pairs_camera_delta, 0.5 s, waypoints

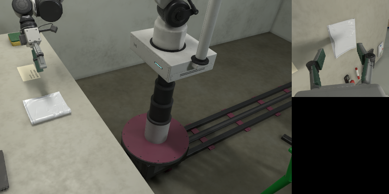R -423 -117 1084, 26 96 8, 48 -6 -88, 80. Base. Camera 1629, 10 -78 -62

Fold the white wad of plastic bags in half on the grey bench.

done
